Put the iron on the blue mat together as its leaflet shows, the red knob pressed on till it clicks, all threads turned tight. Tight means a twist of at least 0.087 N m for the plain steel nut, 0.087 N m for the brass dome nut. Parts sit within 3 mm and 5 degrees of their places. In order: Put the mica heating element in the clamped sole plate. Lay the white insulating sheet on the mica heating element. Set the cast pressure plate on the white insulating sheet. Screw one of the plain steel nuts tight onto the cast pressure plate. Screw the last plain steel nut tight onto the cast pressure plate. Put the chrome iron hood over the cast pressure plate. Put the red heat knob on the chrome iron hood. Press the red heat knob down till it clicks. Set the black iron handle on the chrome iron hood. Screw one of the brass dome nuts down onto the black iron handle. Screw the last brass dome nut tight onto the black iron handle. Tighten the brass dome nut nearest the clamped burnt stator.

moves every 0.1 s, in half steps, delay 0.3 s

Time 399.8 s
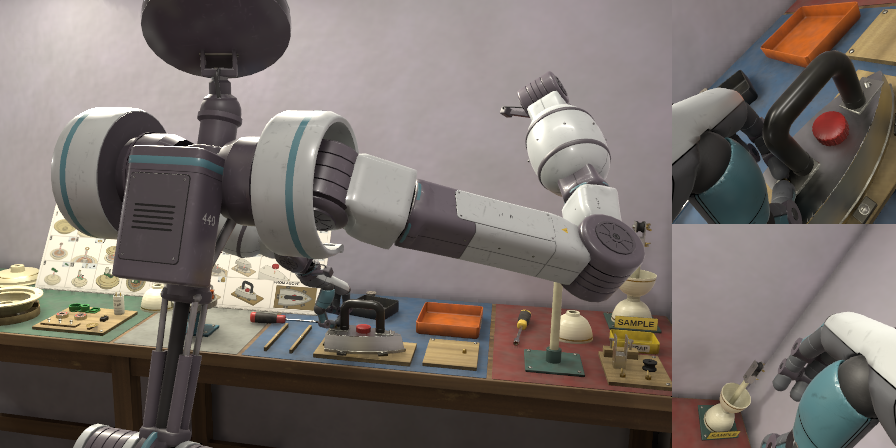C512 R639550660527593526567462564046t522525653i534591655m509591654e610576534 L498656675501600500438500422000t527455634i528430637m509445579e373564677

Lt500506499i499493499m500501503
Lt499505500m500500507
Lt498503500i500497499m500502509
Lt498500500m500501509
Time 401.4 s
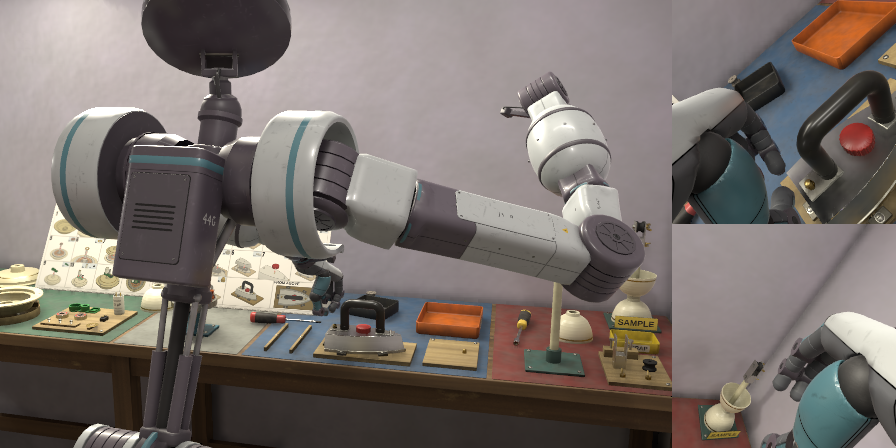C512 R639550660527593526567462564046t522525653i534591655m509591654e610576534 L493645676501600500455500411005t525460634i526423636m509446592e370560677

hold
L502500501502500501500
hold
L500500500500500500500
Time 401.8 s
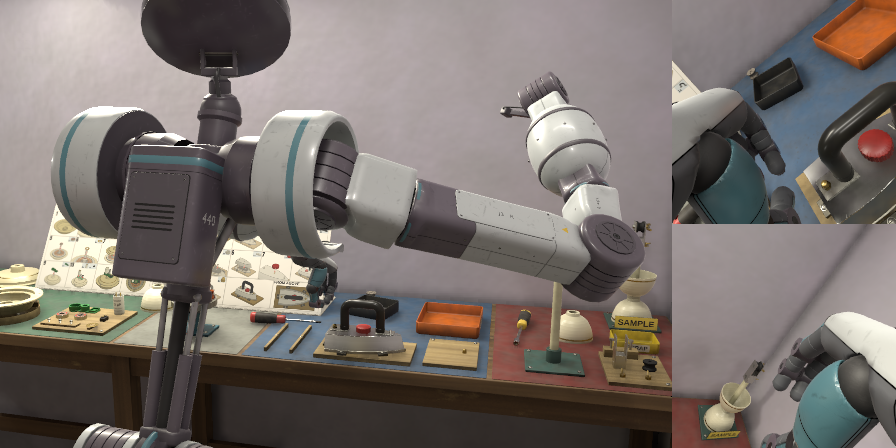C512 R639550660527593526567462564046t522525653i534591655m509591654e610576534 L491643676500600500460500408005t525460634i526423636m509446592e370559677

hold
Rt500498501i499504501m500497499
Rt499487502i496515502m498482488
Rt499474501i494528501m498470469
Rt500467499i491530498m499467451
Rt501473497i493524496m501481453
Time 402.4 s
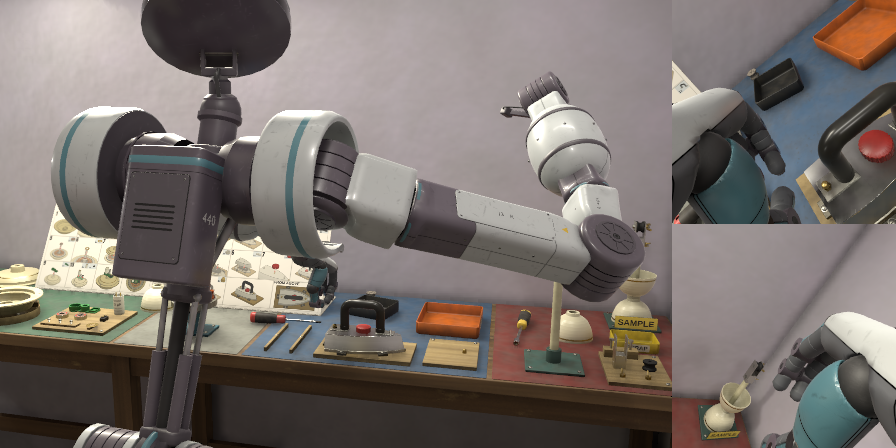C512 R639550660527593526567462564049t521521654i533596656m509586652e610576534 L491643677500600500460500408005t525460634i526423636m509446592e370559677

Ri494512496m501492474
Rm501499487
hold
Ri499501500m500501496
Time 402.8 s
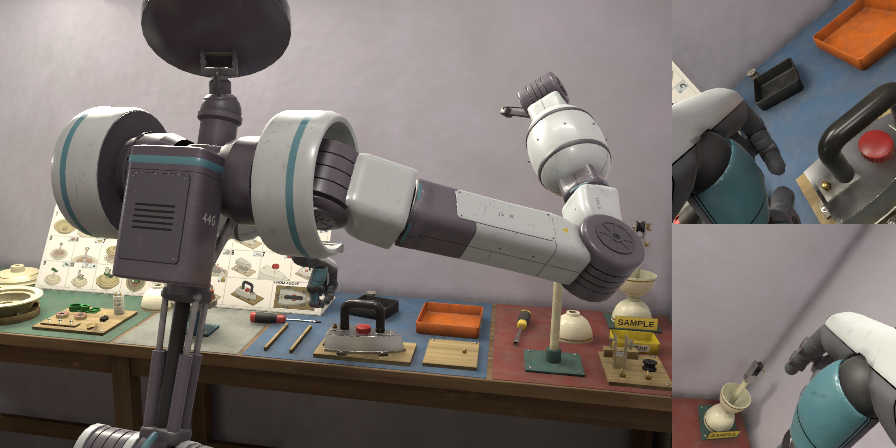C512 R639550660527593526567462564081t522489653i524627654m508554601e610576534 L491643677500600500460500408005t525460634i526423636m509446592e370559677

hold
hold
R487518500t499506502i500498501 L498478499503500497500
R473538500t499509501i499495501 L496454505508500494500
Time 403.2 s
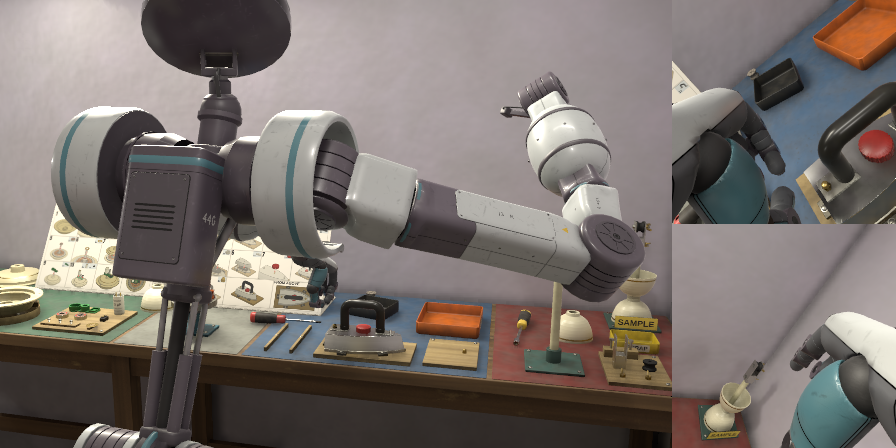C512 R639550660527593526567462564086t522486652i522630652m508554593e610576534 L491643677500600500460500408005t525460634i526423636m509446592e370559677

R456560500499498502500t500512501i500492502 L487434521513498491500e470470497
R446574499t500512500i500491501 L478426539515498490500e458462494
R440586499499498504500t500511500i500490501 L470428558515498490500e448466487
R437586500t500511500i500490500 L466434571515498492500e444468484
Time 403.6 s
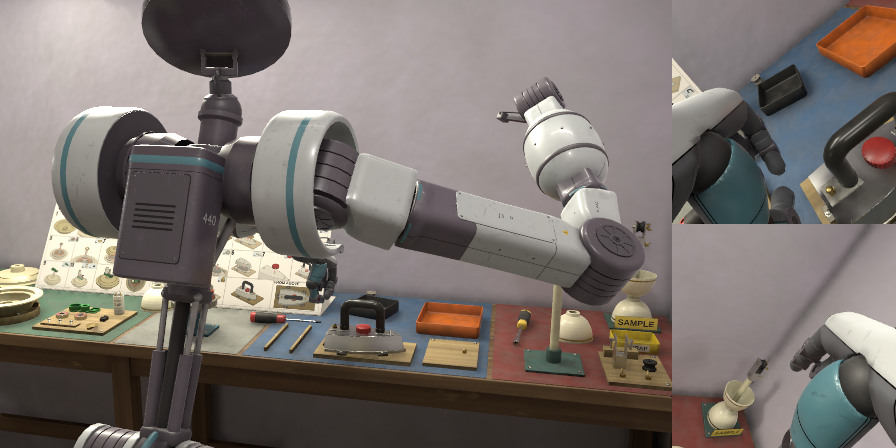C512 R634558660527593526567463564074t521495653i521625654m508554593e609579531 L490634679504600506461507408005t525460634i526423636m509446592e366556676

R439586503499498504500t500510499i500490500 L465440577514498494500e445470482
R441590501496498505500t500510495i500489500 L463442577514496494500e445476482
R443588502496498507500t501511487i500489495 L462440578514496494500e449476481
R441592501494498507500t502511482i501489489 L462444578514498496500e454478480
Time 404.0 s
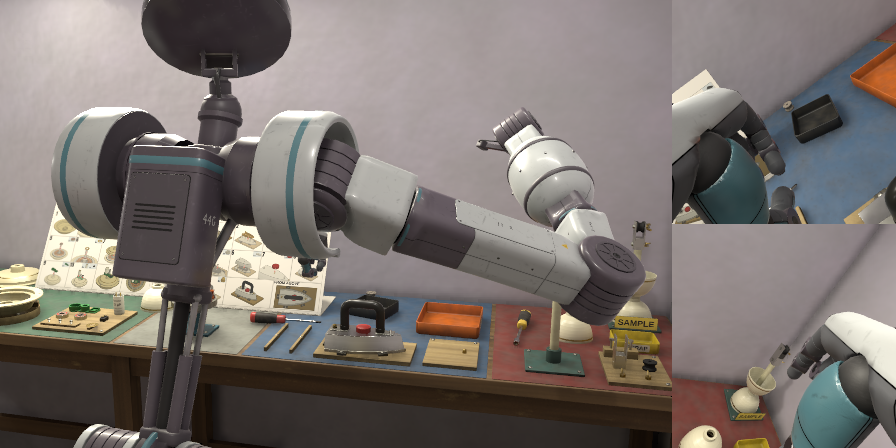C512 R622574660525593526567464565057t522507653i521614655m508554593e607586526 L484621691510598516462518409005t525460634i526423636m509446592e354549673

R441588501494498507500t502507487i502490484 L463444583512498495500e462478480
R443588502491498508500t501506491i503491485 L463448583509496497500e463480483
R445592502489498509500t500507497i502491491 L461452582509496498500e469482485
R445590502489498509500t500510498i502490496 L462450585509496498500e473482486
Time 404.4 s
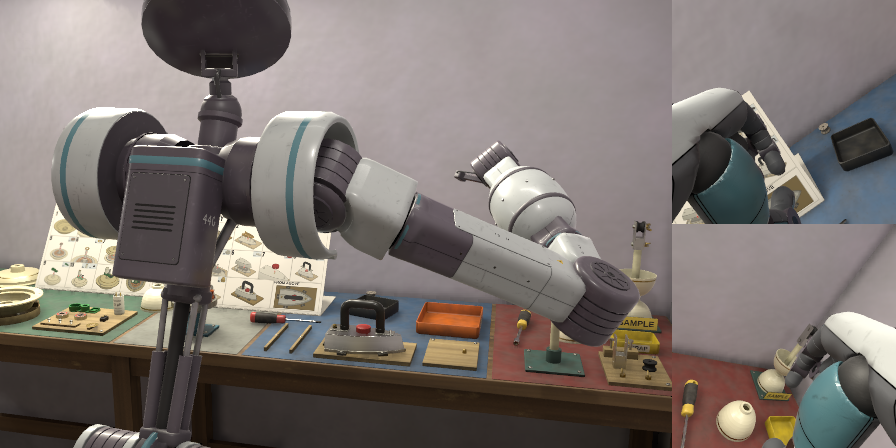C512 R608596660520595524568469567033t524522637i523597644m508554593e603594524 L476607711514595527466530411005t525460634i526423636m509446592e344543669

R447588503488498511500t500509499i501490499 L462450587506496500500e479480487
R448594501488498511500i501493500 L462456585504498501500e484482491
R451592502489500509500i500495500 L462454585504498499500e488482492
R456592501489500509500t500504500i500496500 L464460579504496501500e493486496
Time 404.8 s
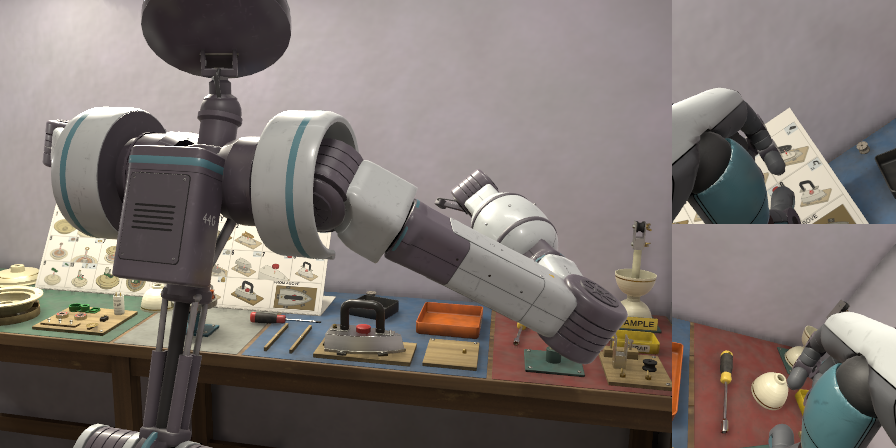C512 R597613661514598517568478570020t524530634i525586635m508554593e599603526 L469597728514594531468534412005t525460634i526423636m509446592e339539666

R466580502491498508500t500498500i500497499 L471464562504496501500e497488497
R479574502492498506500t501508496i502487495m500500497 L481480542e497490497
R487568500492500506500t500499500i500499500m501500500 L491488522e500498500
R492568500494500507500t500502500m500500501
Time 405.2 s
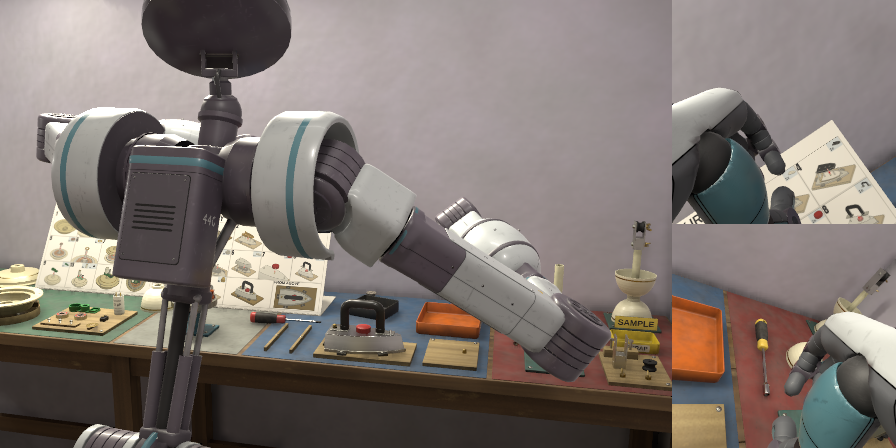C512 R586635661506599508569490572011t524536633i526579635m508554593e594611528 L460588747512593534470536412005t525460634i526423636m509446592e337536665

R494568500494500505500t500503500i500499500m500500501 L500502500
R499560502495500503500t500501501i500502501m500500501
R500558500495500503500
R500550500497500503500
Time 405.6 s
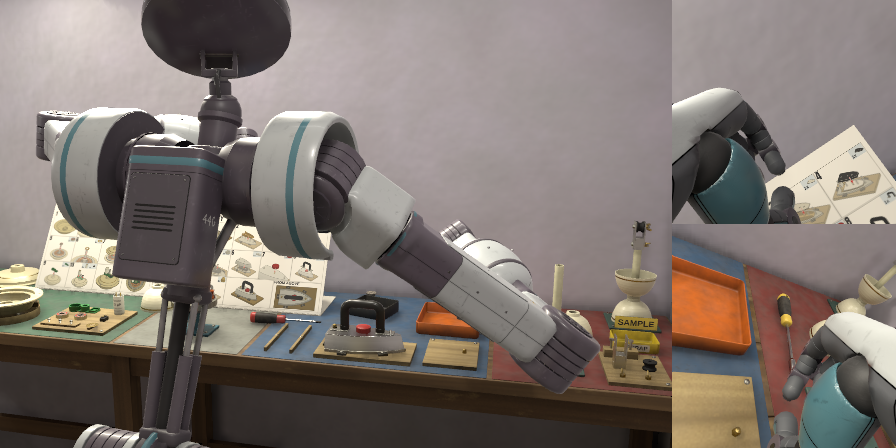C512 R583649661502600504569496572008t524537633i526577635m509554593e591616528 L459586750512593534470536412005t525460634i526423636m509446592e337536665

R500526500
R500508500
hold
R500500500
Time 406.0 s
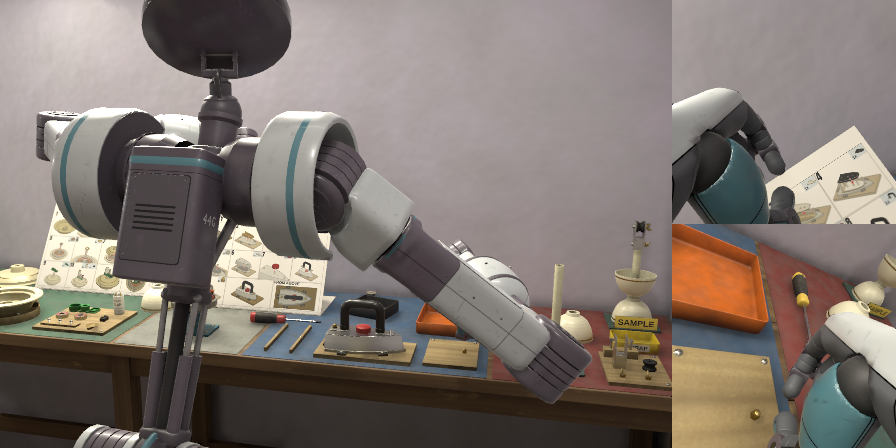C512 R583660661500600500569500572007t524538633i527578635m509554593e588619528 L459586750512593535470537412005t525460634i526423636m509446592e337535665

R499502502500502500500 L500502500
R494510507500512500500e489508516
R488520513500522500500
R485528514498526499500
R486532512498522499500
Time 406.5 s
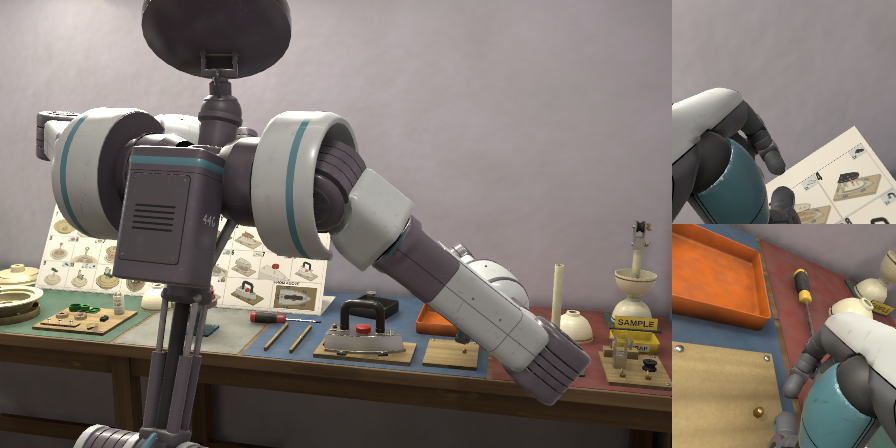C512 R583661662500600501572500570007t524538633i527578635m509554593e587620529 L459586750512593535470537412005t525460634i526423636m509446592e337535665

R491530510501514498500
R497528503
R499518498
hold
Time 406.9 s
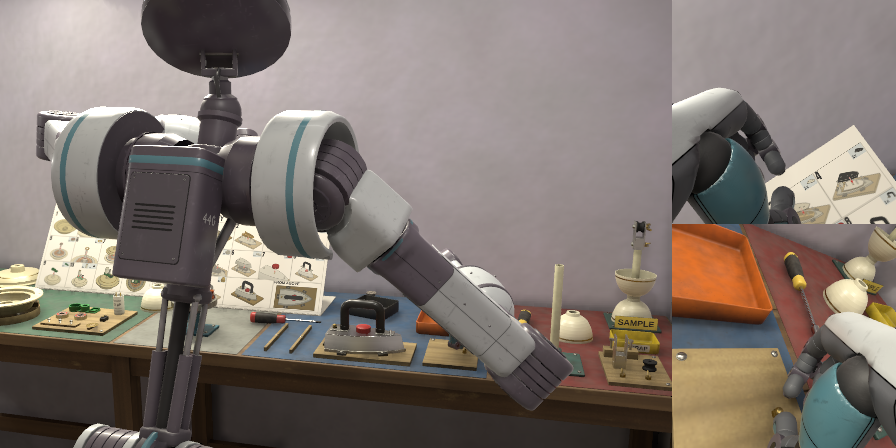C512 R580667665500600500581500558007t524538633i527578635m509554593e581626535 L459586750512593535470537412005t525460634i526423636m509446592e337535665

Ri499501501
hold
Rt500502500i500499501
Rt500505500i500496501
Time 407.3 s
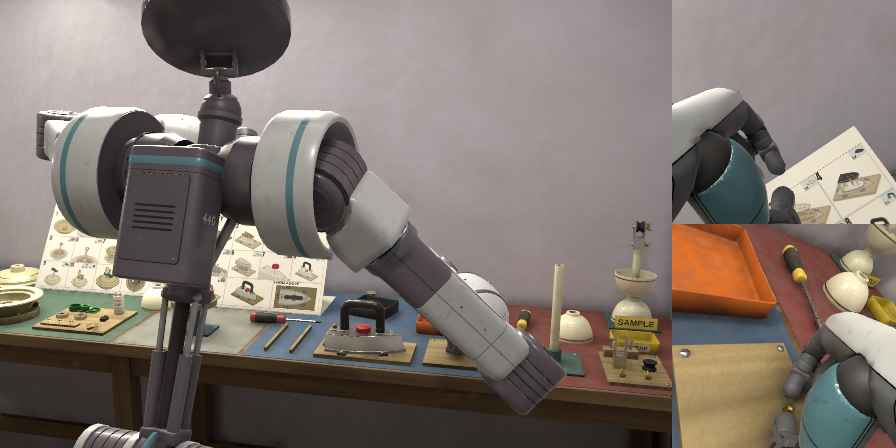C512 R580669664500600501582499557007t524538633i527577635m509554593e580627535 L459586750512593535470537412005t525460634i526423636m509446592e337535665

hold
R500502500t500504500i500495500
Rt500503500i501495500
hold
Rt500503500i500496501
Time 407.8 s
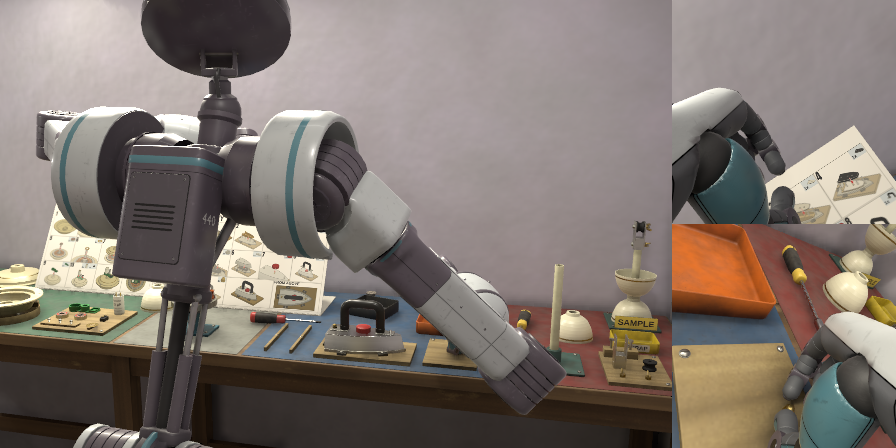C512 R580669665500600501582499557001t524543633i527574635m509554593e580627535 L459586750512593535470537412005t525460634i526423636m509446592e337535665

Rt500499500i500500501
Rt500500499i500499500m500500498
Rm500499496
Rt500503499i500498499
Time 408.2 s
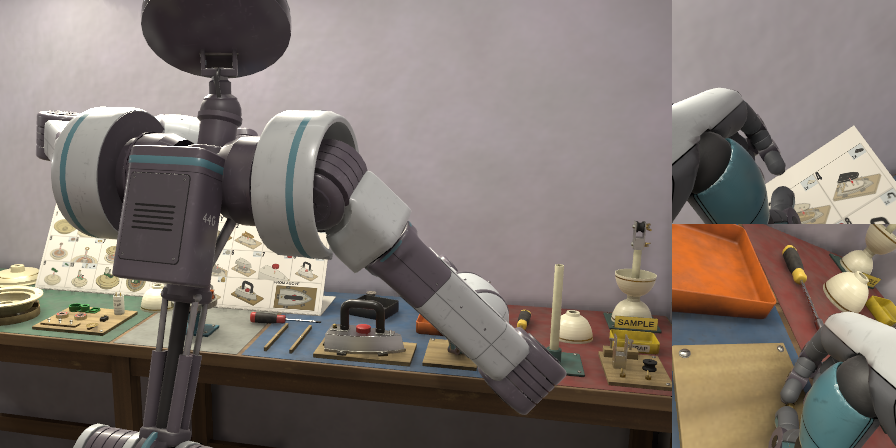C512 R580669665500600501582499557000t524544634i527570635m509554593e580627535 L459586750512593535470537412005t525460634i526423636m509446592e337535665

Rm500500496
Rm500500497
Rm500500497
Rm500500498
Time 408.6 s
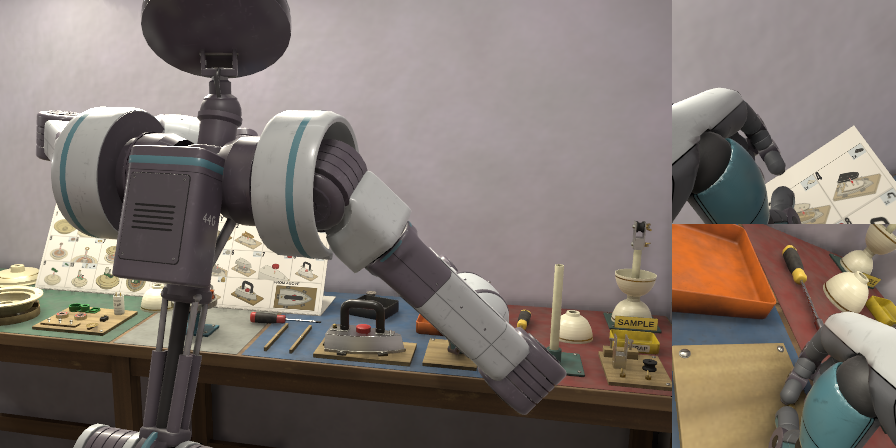C512 R580669665500600501582499557000t524544633i527570635m509554589e580627535 L459586750512593535470537412005t525460634i526423636m509446592e337535665

hold
R500496500
R500490500
R502486501
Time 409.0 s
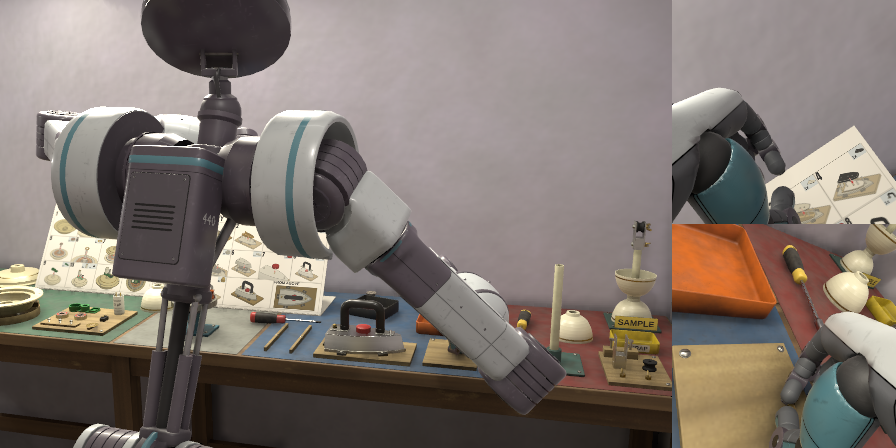C512 R580669665500600501582499557000t524545633i527570635m509554586e580627535 L459586750512593535470537412005t525460634i526423636m509446592e337535665

R500486500
hold
hold
hold
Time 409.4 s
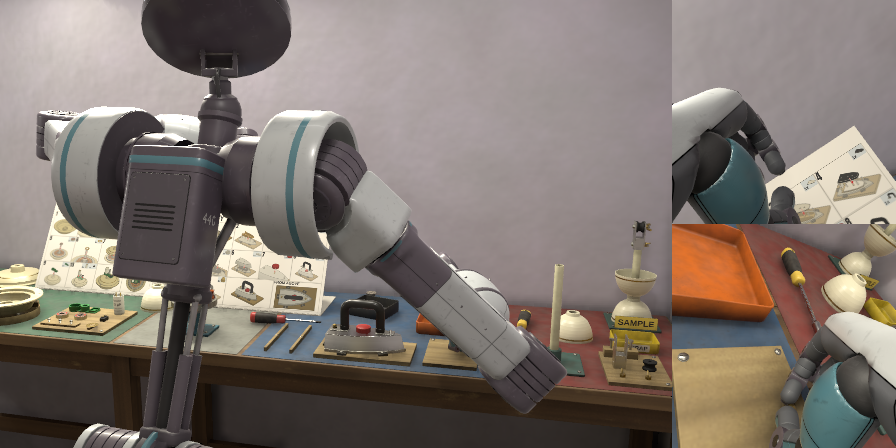C512 R580667665500600501582499557000t524545633i527570635m509554586e581626535 L459586750512593535470537412005t525460634i526423636m509446592e337535665

R500490500
R500480500
R502472501
R500466500501498498500
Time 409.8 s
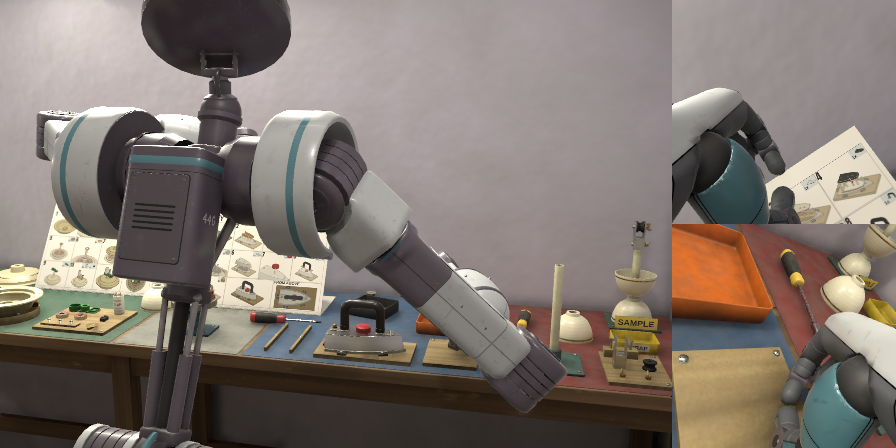C512 R580666664500600500582500557000t524545633i527570635m509554586e581626535 L459586750512593535470537412005t525460634i526423636m509446592e337535665

R496446499503494497500
R487430500505490497500
R464436502509482497500e519480493
R437456500510472495500
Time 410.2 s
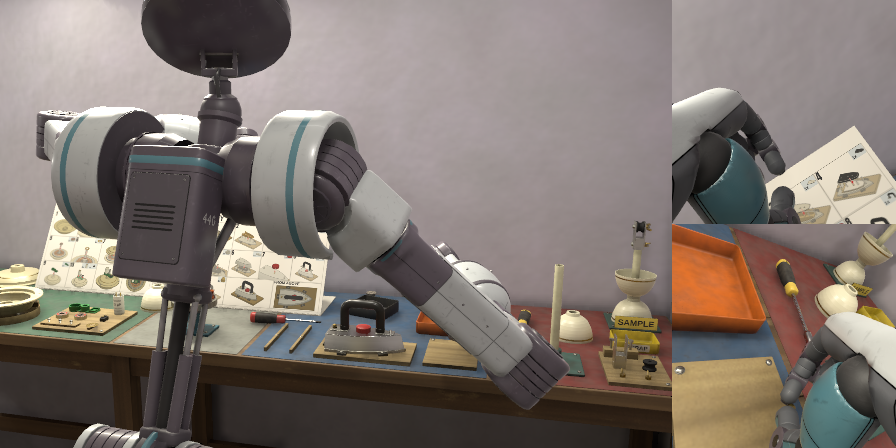C512 R580655664502600502580497560000t524545633i527570635m509554586e583624535 L459586750512593535470537412005t525460634i526423636m509446592e337535665

R423476500511468493500
R417488505508468494500
R413496505503466497500
R413500505501464498500e500500508
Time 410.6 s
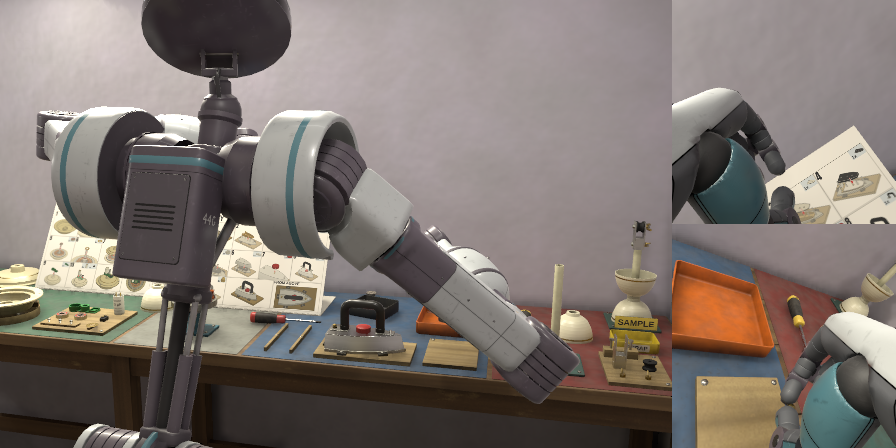C512 R568647665505599510568489572000t524545633i527570635m509554586e585621533 L459586750512593535470537412005t525460634i526423636m509446592e337535665

R415504506496466501500e499498516
R417508505491466503500
R421510506488468505500
R429516506486470504500
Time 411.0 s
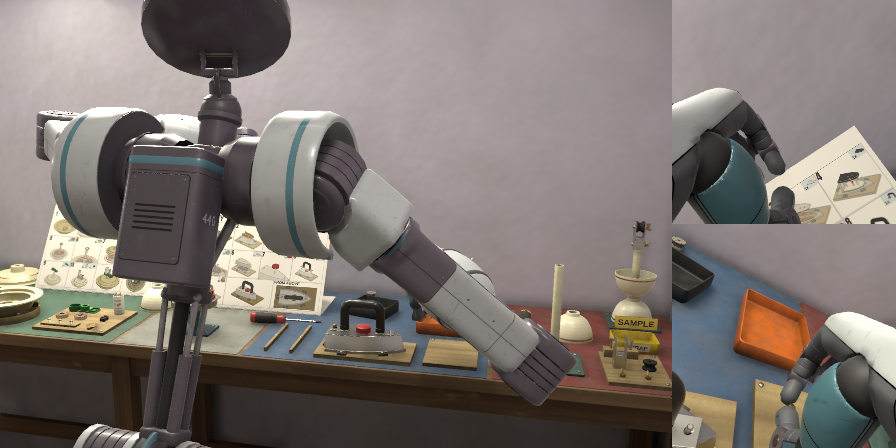C512 R547647667505599510545488589000t524545633i527570635m509554586e585622535 L459586750512593535470537412005t525460634i526423636m509446592e337535665

R454522507488476505500
R478528504490482505500
R494520500493490504500
hold
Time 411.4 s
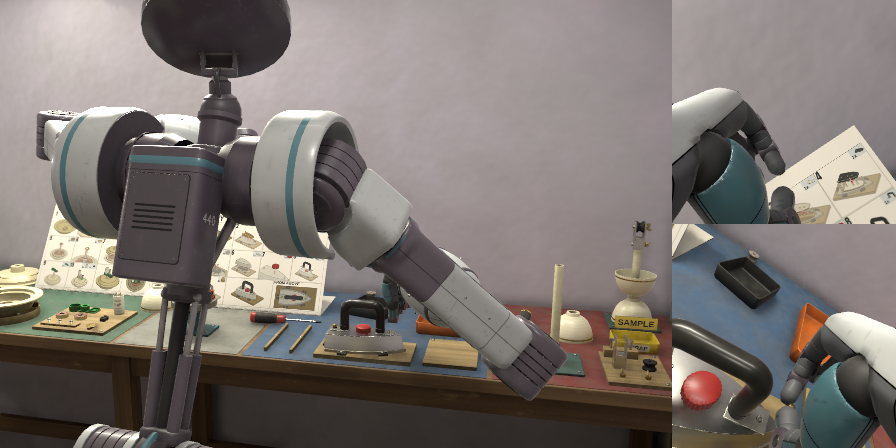C512 R535650668502600503527497596000t524545633i527570635m509554586e582623542 L459586750512593535470537412005t525460634i526423636m509446592e337535665

hold
hold
hold
R498504501
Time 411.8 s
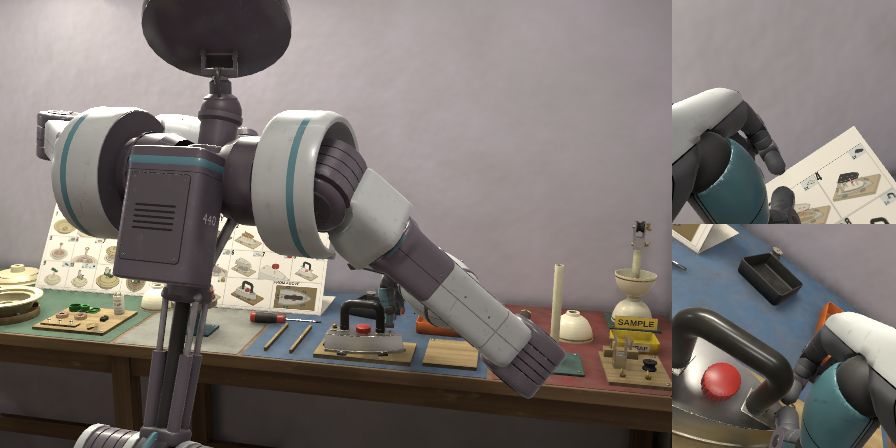C512 R534652667500600500523500597000t524545633i527570635m509554586e583623542 L459586750512593535470537412005t525460634i526423636m509446592e337535665

R498508501
R498510501
R498508501
R498506499
R498506499
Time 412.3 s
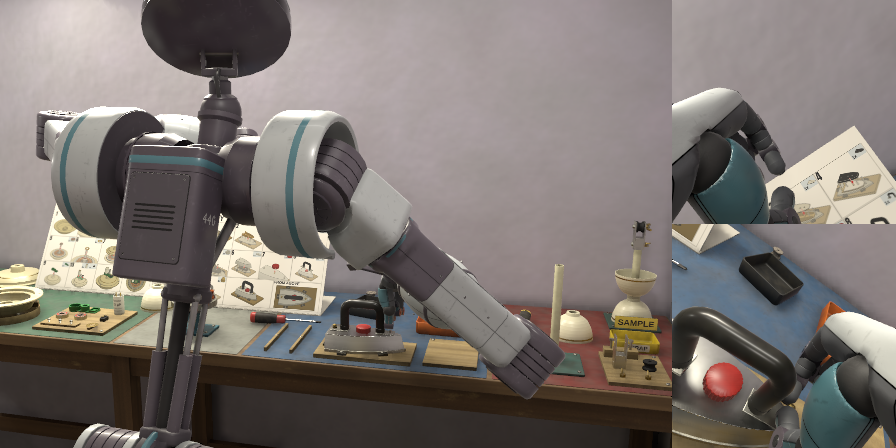C512 R534654668500600500523500597000t524545633i527570635m509554586e582624542 L459586750512593535470537412005t525460634i526423636m509446592e337535665

hold
R500504500
R500504500
R500506500
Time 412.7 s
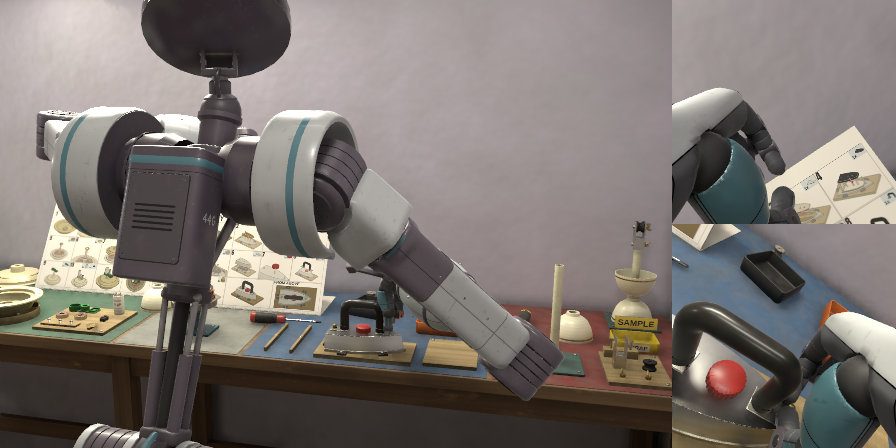C512 R533655668500600500523500597000t524545633i527570635m509554586e582624542 L459586750512593535470537412005t525460634i526423636m509446592e337535665

hold
R500504500
R500500500
hold
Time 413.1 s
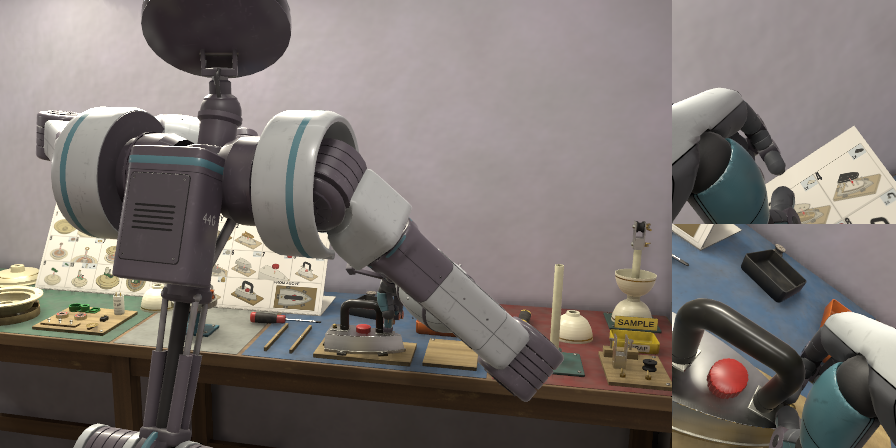C512 R533656668500600500523500597000t524545633i527570635m509554586e581624542 L459586750512593535470537412005t525460634i526423636m509446592e337535665

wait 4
R505500497501498498500t500501500
R509500497t500501500i500499500
R509500497500496500500t500499500i500501500
R505502497499490502500
R502502501500468500500t500498500i500501500
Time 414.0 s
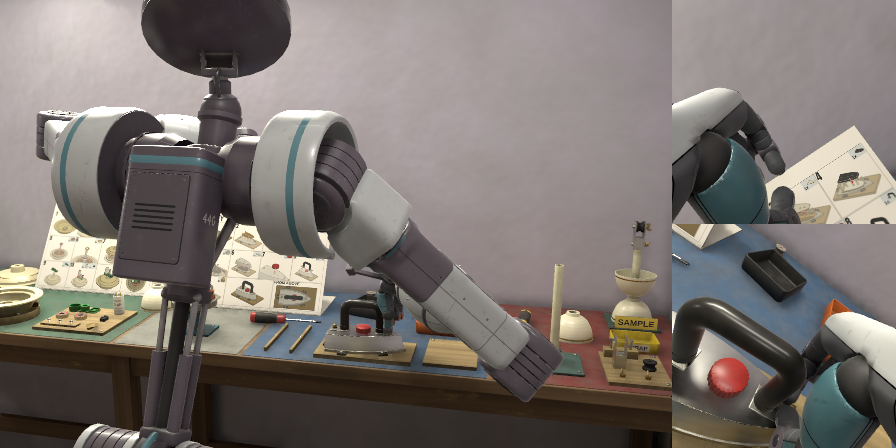C512 R534656668501600500522500597000t524545633i527570636m509554586e582624541 L459586750512593535470537412005t525460634i526423636m509446592e337535665

R501502502500442500500t500498500i500501500
R501500502499430502500t500497500i500503500
R501500502501432502500t500503500i500500499m500500507
R499498502501456502500t500506500i500499500
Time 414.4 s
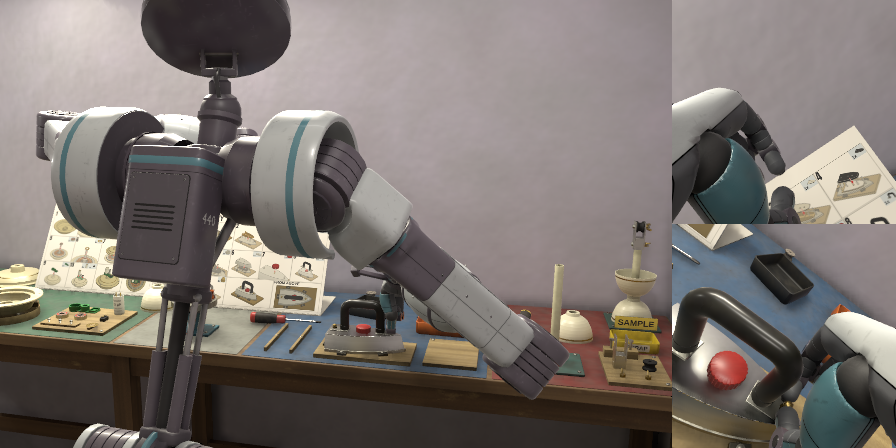C512 R534656668501600500505500600000t524544633i527572636m509554586e587619540 L459586750512593535470537412005t525460634i526423636m509446592e337535665

R500498500499482502500t500506500i500499500
R498500499499496502500t501500500
R500500500499506502500t501502498i501497498m500500499
R500502500499538502500t501503498i501496498m500500498
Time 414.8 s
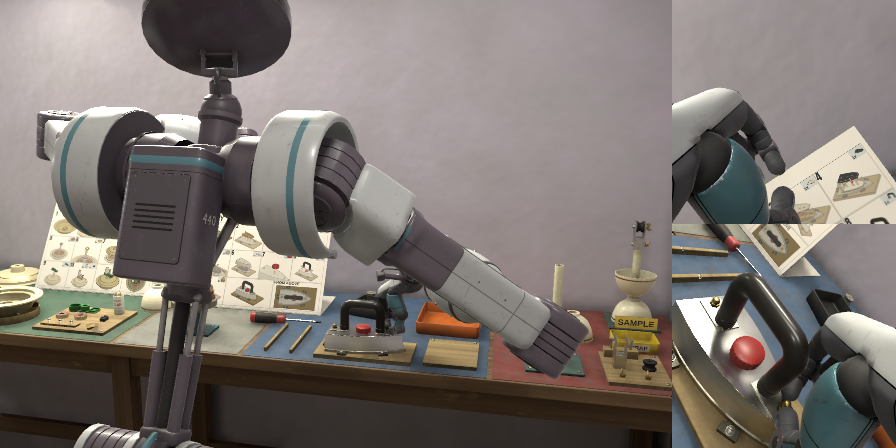C512 R534656668501600500466500594000t524546634i527573636m509554592e592612540 L460586750512593535470537412005t525460634i526423636m509446592e337535665

R499502498500570500500m500500497
R497500497501590498500i500497499
R497500497501602498500t501504498m500500498
R497500497501608496500i500497499e414578543
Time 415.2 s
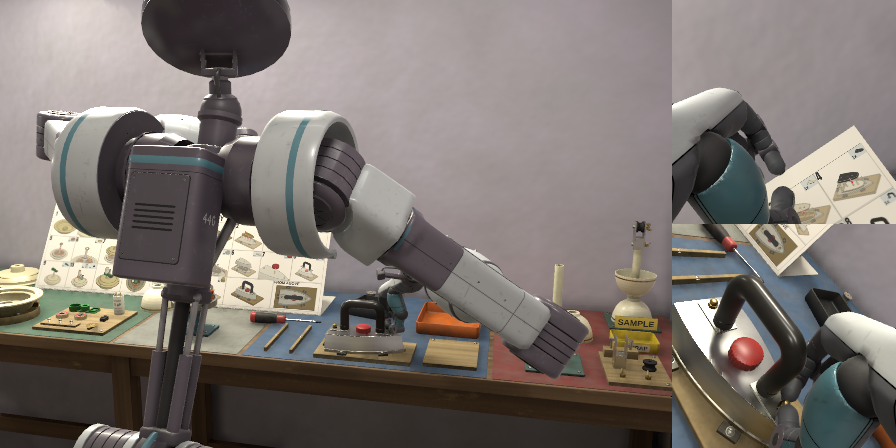C512 R535656668500600500484500599000t524546633i528571634m509554591e588617539 L460586750512593535470537412005t525460634i526423636m509446592e337535665

R497500497501610496500t501505498i500496499
R496500499501586496500
R496500501499544496500t502506498i501495498m500500499
Rt502507497i501494497
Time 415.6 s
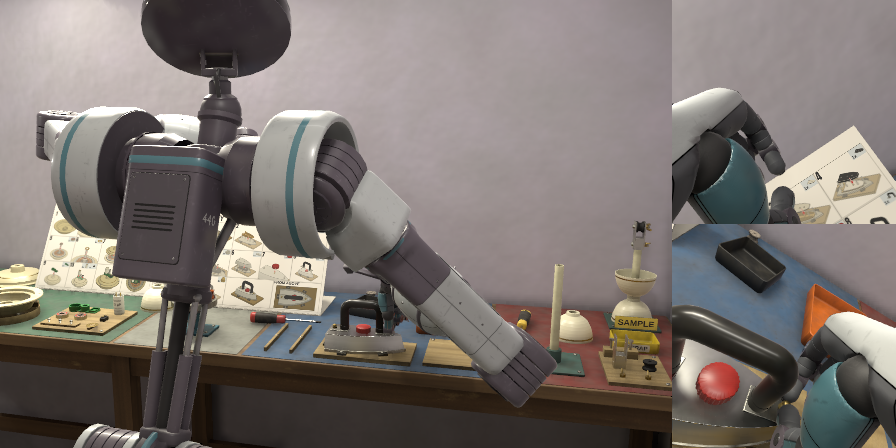C512 R534656667499600500556500583000t524546633i527571635m509554589e571633547 L459586750512593535470537412005t525460634i526423636m509446592e337535665

Ri501493496m500500498
Rt502508497
R499502502498498499500t501504498i501496498m500500499
R499502502498496499500t499500500i500500501m500500501
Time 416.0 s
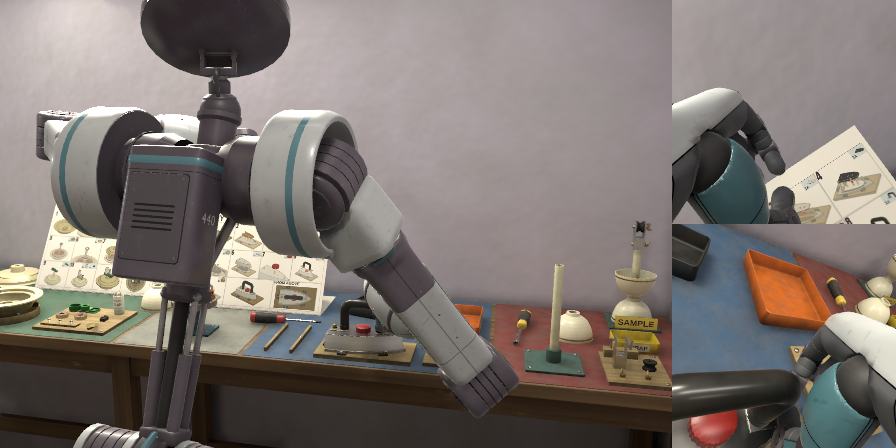C512 R534656666500600501578500563000t524547633i527571635m509554588e565636551 L459586750512593535470537412005t525460634i526423636m509446592e337535665

R501502502498472499500t500499500i500501500e532480484
R503502505500432500500t500499500
R503502503499404502500t501498500i500501499
R504502501499394502500i500502500e595420447
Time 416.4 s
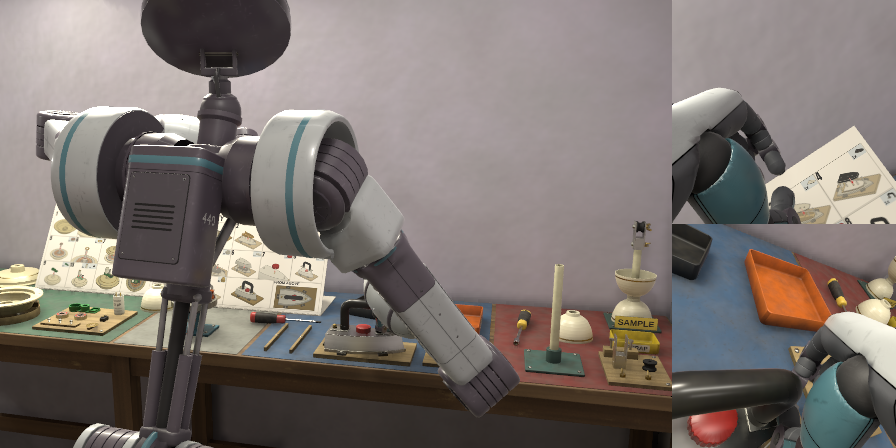C512 R534656667500600500575500566000t523547633i527572636m509554588e568635550 L459586750512593535470537412005t525460634i526423636m509446592e337535665

R503500503501396504500i501496500m500500505
R503500503501402504500i500495500
R501498502501416504500
R501498502501450504500t501507497i501495496m499500500
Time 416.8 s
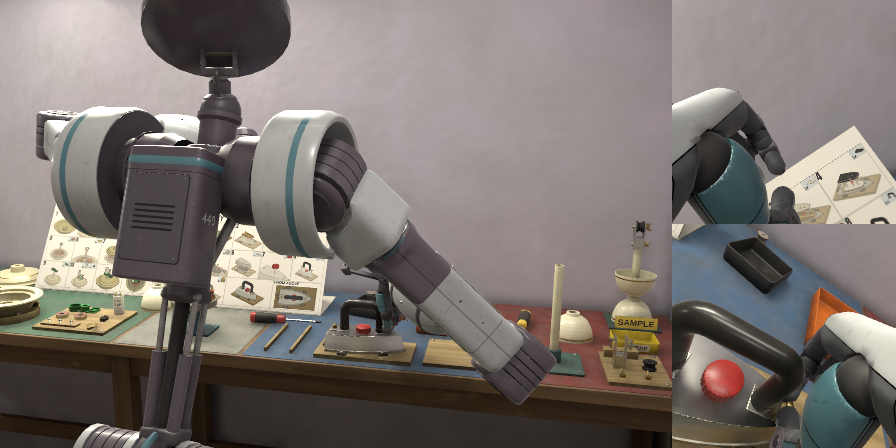C512 R534656667502600499506501600000t524544633i527573636m509554589e586619541 L460586749512593535470537412005t525460634i526423636m509446592e337535665

R502500501501488504500t503519491i504485490m500500497
R501500496499534504500t505528483i506476482m500499496
R501500496499568502500t504524487i505479486m500500496
R499500498501588498500t503520489i504481488m500500496
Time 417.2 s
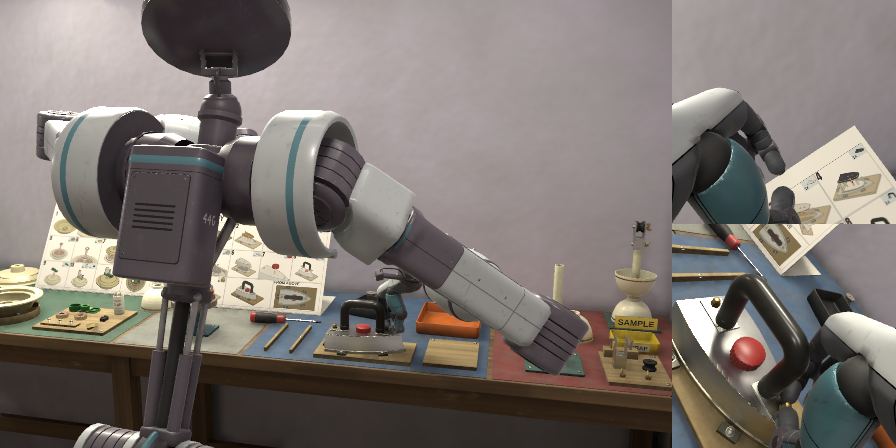C512 R534656668501600500468500595000t524545632i527570635m508554592e592612541 L459586750512593535470537412005t525460634i526423636m509446592e337535665

R499500498501600498500t502518490i504482489m500500496
R499500498502608499500t501510495i502491495m500499499
R497500497501612496500t501500500i500499500m500500502e403576561
R496500499501586496500t500499500i500501500
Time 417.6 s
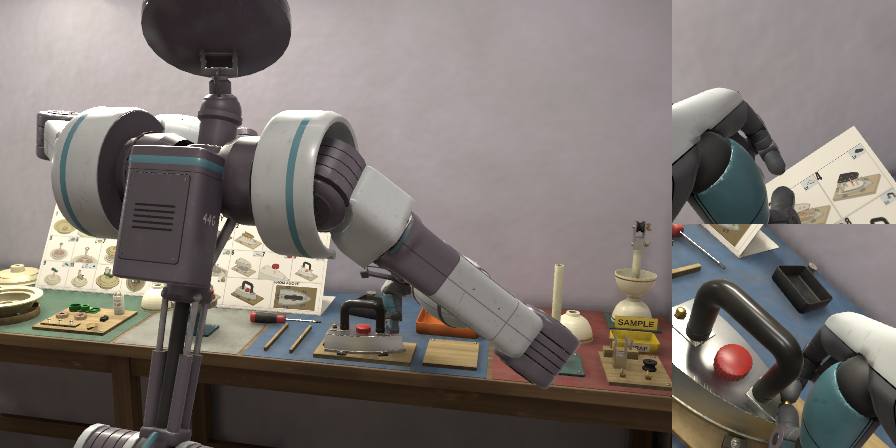C512 R534656667500600499528501596000t524546633i527570636m509554587e582624542 L459586750512593535470537412005t525460634i526423636m509446592e337535665

R498500501499540498500
R500502500499484498500t500499500i500501500m500500501
R504500501499432498500t501498500i500501500
R504502501498402499500t501496500i499504500e591432446
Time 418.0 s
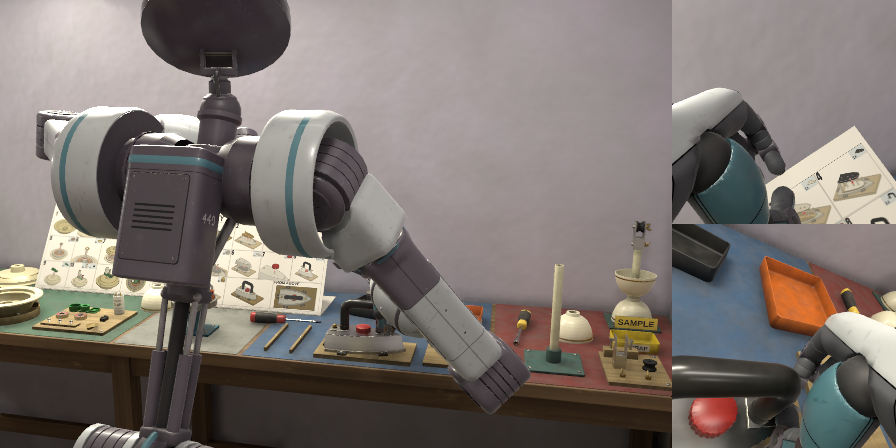C512 R534656667499600500576500565000t524545633i527571636m509554588e567635551 L459586750512593535470537412005t525460634i526423636m509446592e337535665

R503500503499394502500i499504499
R501500502499398504500t500501500i501495500m500501504
R501498504501406504500t500501500i501495500
R501498504501418504500
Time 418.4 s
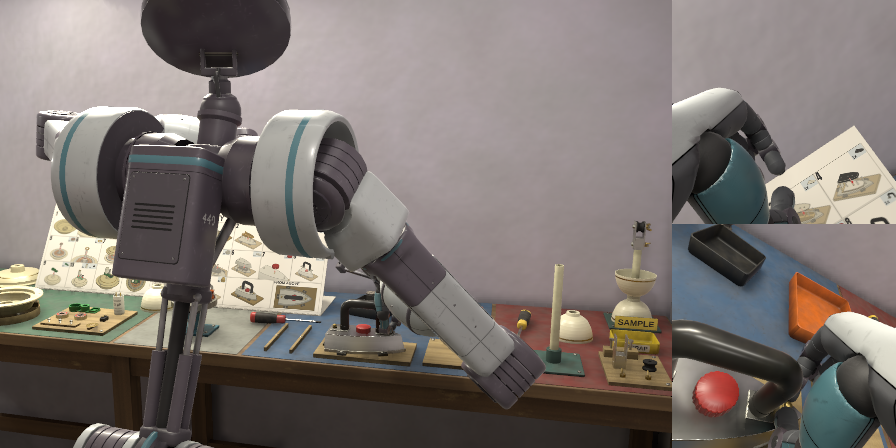C512 R534656667502600499524500597002t525542633i527574636m509554589e582623542 L460586750512593535470537412005t525460634i526423636m509446592e337535665

R502498501501448504500t500506498i500496497
R502498501501484504500t502517491i503485490m500500497
R501500498499528504500t503527484i505477483m500499496
R499500496499564502500t504528483i506474481
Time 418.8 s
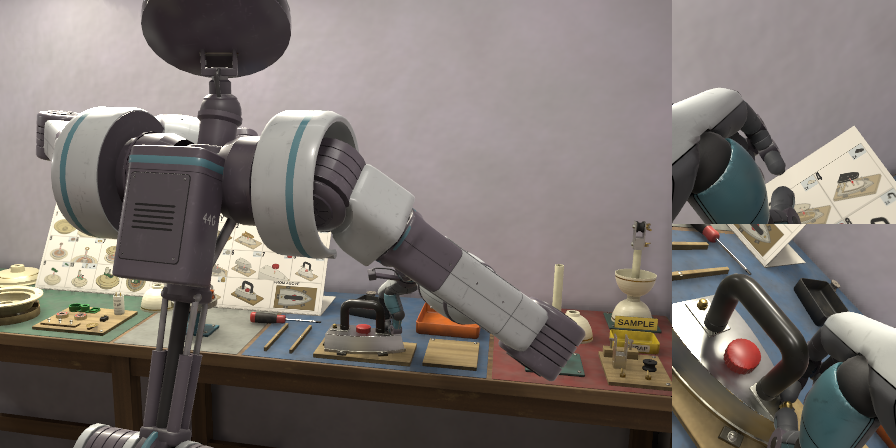C512 R534656668502600500468501595000t525543633i527570636m509555593e592611541 L459586750512593535470537412005t525460634i526423636m509446592e337535665

R497500495501586498500t505529482i506473480m500500496
R497500495501600498500m500500496
R499502498502608499500t503517491i503483490m500500499e419578541
R499502498501612498500t500501499i501498499m500500502
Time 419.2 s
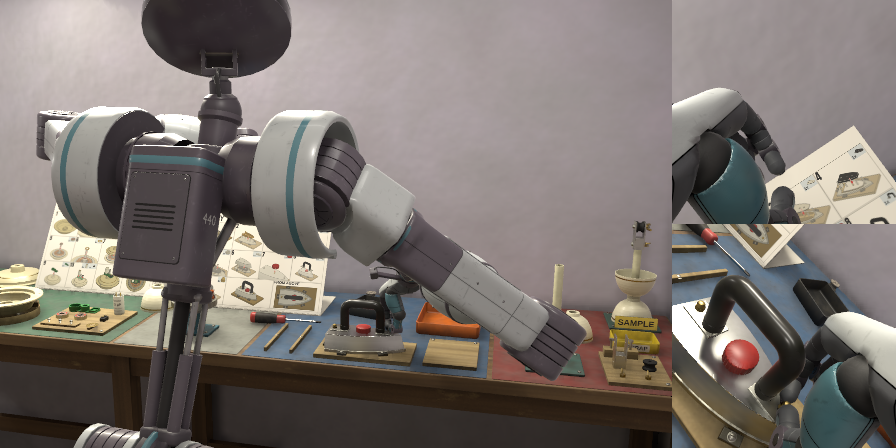C512 R534656668500600499506501600000t524546633i527570636m509554588e586619540 L459586750512593535470537412005t525460634i526423636m509446592e337535665

R497500497501590498500t500499500i500500499m500500503
R496502499499544496500i499501500
R499502502499490496500t500498500i499501500
R501500502498438499500t501498500i500502500e562456466
